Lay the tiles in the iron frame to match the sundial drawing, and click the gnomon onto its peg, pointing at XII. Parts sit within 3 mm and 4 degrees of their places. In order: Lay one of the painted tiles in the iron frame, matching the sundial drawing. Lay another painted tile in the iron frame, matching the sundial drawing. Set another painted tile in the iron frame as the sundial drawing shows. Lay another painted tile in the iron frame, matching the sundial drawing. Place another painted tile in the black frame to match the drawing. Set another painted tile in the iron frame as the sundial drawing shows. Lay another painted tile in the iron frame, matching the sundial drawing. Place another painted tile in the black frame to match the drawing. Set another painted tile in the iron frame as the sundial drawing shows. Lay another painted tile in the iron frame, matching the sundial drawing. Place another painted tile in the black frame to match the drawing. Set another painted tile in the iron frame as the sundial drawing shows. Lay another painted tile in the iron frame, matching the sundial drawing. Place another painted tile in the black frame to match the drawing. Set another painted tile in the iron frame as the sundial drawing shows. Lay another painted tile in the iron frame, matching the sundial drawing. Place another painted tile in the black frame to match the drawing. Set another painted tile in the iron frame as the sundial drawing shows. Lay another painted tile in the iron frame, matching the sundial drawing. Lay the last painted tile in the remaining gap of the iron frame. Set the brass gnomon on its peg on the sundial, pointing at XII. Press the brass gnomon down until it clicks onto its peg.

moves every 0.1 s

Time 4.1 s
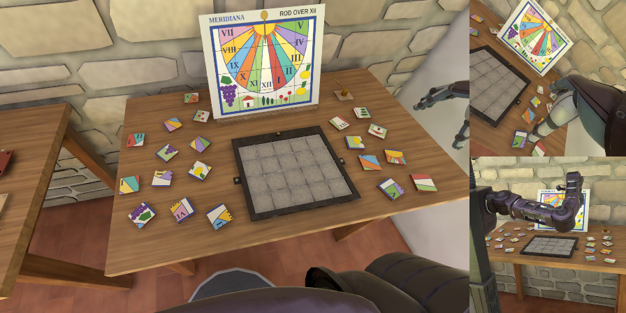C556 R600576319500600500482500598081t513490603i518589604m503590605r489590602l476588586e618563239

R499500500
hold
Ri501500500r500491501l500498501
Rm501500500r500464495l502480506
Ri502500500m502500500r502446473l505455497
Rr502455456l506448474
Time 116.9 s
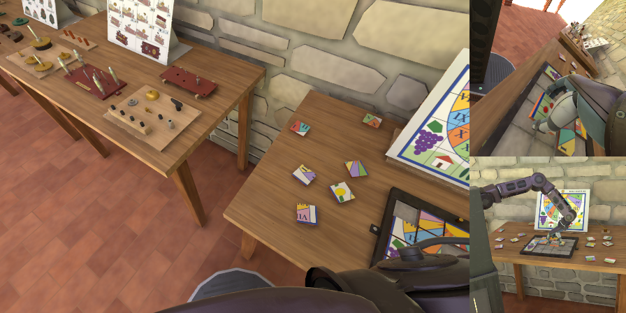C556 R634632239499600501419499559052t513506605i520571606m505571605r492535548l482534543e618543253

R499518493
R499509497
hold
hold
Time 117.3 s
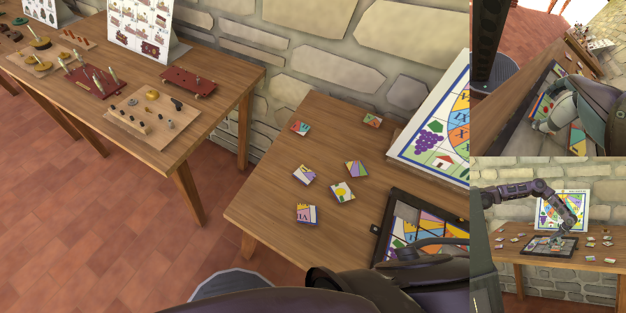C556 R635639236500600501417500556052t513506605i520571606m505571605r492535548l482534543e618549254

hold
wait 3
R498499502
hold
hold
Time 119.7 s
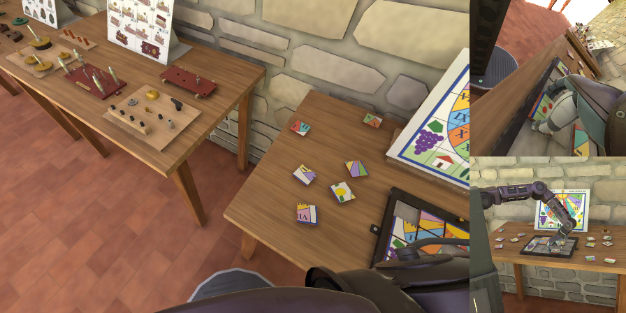C556 R634643236504600506417500556056t513504605i520573606m505573606r492535548l482534543e618553254

Rm500504500
Rt500498500i500503500m500504500r500499503l500499502
Rl500499504
R499498501i500501500
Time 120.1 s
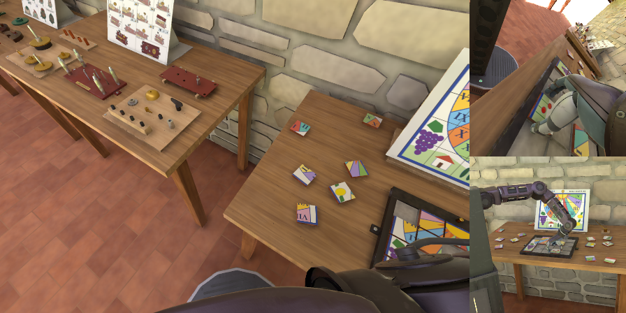C556 R634643236504600506417500556063t513501605i520576606m505577606r492534551l482533546e618553254

R498494501r500500502
R498490501l500500501
R498489501r500500502l500500501
R499491500l500500501
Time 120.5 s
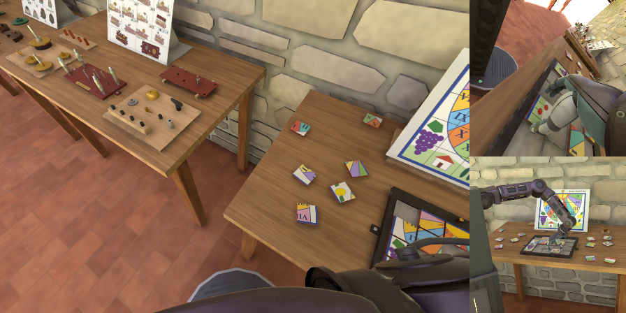C556 R634640237504600506417500556063t513501605i520577606m505577606r492534552l481533548e618550254

R499494500r500500502l501500501
Rl501500501
Rr500500502l500500501
Rl500500501
Rl500500501
R495498502t500494500i500506500m500506500
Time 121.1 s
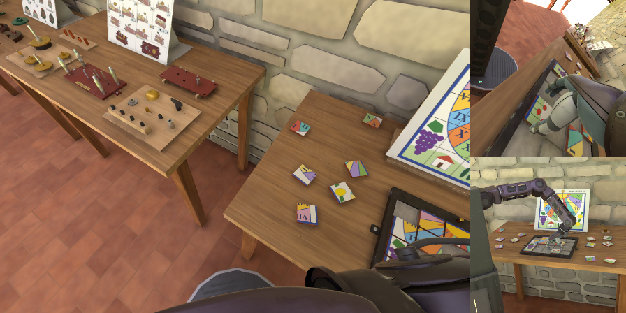C556 R634639236504600506417500556063t513501605i520577606m505577606r492534555l482533549e618548254

R489494503499500501500e499491503
R478490505
R467488507497500502500
R455488512497500502500
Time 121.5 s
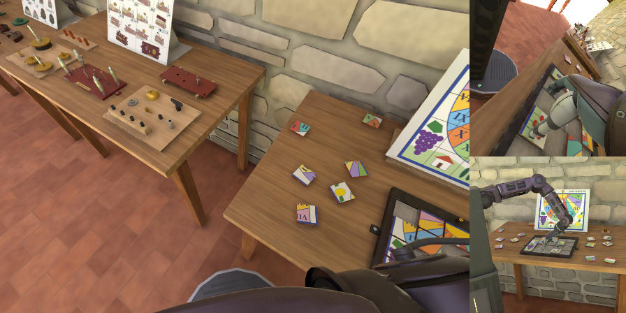C556 R627637238503600505417500556075t513495605i520583606m505583606r492534555l482533550e617541254

R447490515496500502500
R442493519497500502500
R441496523497500502500
R443498526
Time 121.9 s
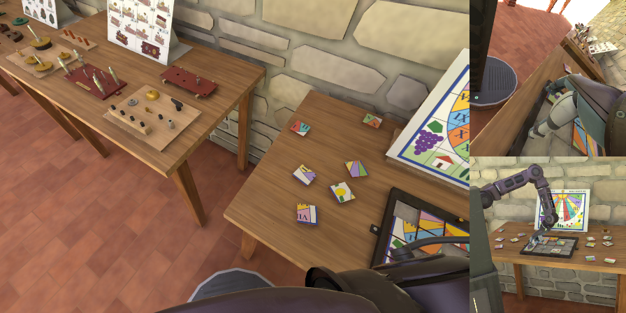C556 R606634244501600501417501556075t513495605i520583606m505583606r492534555l482533550e615529255

R445499529
R447499533
R448500536
R452500539
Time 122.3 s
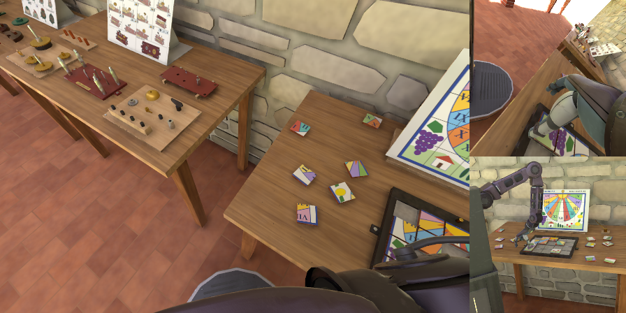C556 R587634256501600500417501556075t513495605i520583606m505583606r492534555l482533550e613525253

R454500542
R461499539
R471499531
R479499524
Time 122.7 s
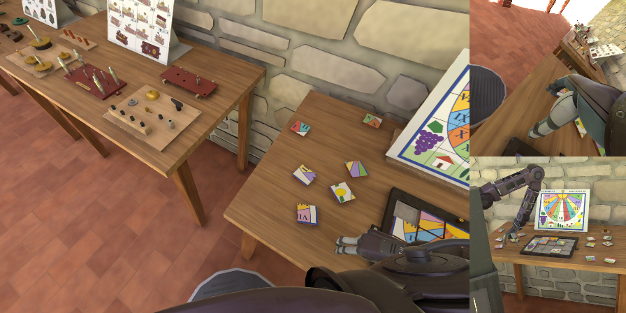C556 R572634271501600500417501556075t513495605i520583606m505583606r492534555l482533550e615529248

R482500522
R482500522
R479500529
R475501538
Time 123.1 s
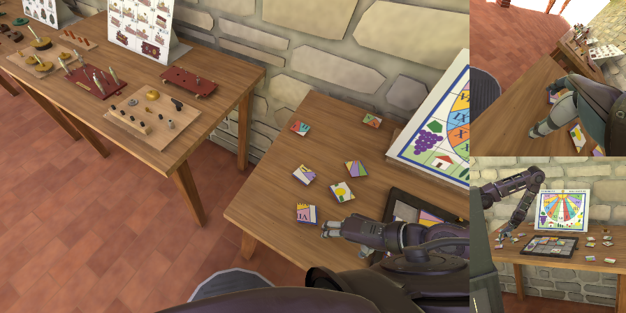C556 R566634280500600500417500556075t513495605i520583606m505583606r492534555l482533550e615532255

R474501544
R476500544
R480499538501499500500
R484499530501497501500e489503528
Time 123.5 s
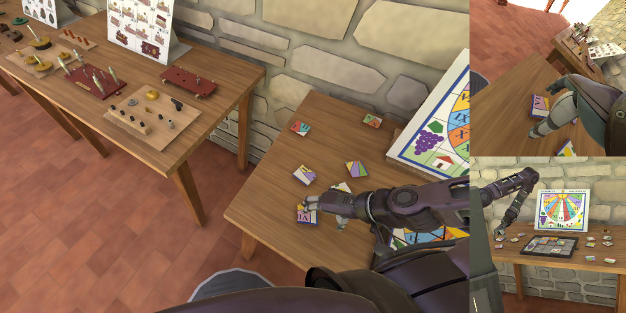C556 R558634295501600499417501556075t513495605i520583606m505583606r492534555l482533550e612534272

R489500521501493501500
R494500512501489500500
R497499506501484500500
R498499502500481500500
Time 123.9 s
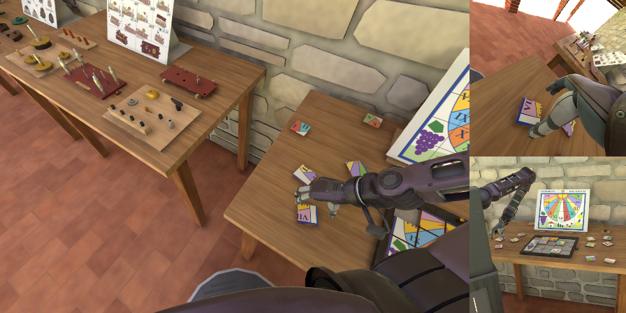C556 R555633301500600500410500544075t513495605i520583606m505583606r492534555l482533550e610534277

R499500501500480500500
R499500500500479500500
R499500500500483500500
hold
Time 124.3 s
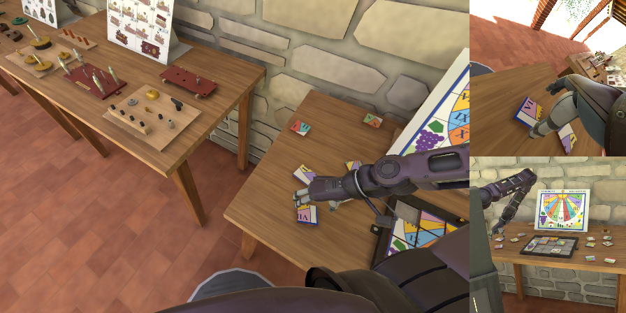C556 R555633301500600500402500522075t513495605i520583606m505583606r492534555l482533550e611537276

R499500500500497500500
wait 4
R499500499
hold
hold
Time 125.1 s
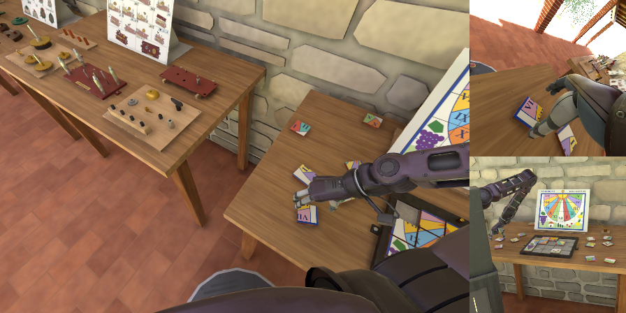C556 R555633301500600500401500517075t513495605i520583606m505583606r492534555l482533550e611537276

hold
R498500500500492500500
R498500500500485500500
R499500499500480500500
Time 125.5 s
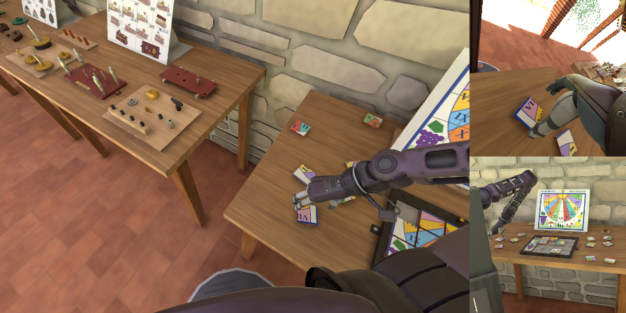C556 R555634301500600500400500505075t513495605i520583606m505583606r492534555l482533550e611539276

R500500500500479500500
R499500500500479500500
R499500500500479500500
R499500500500478500500
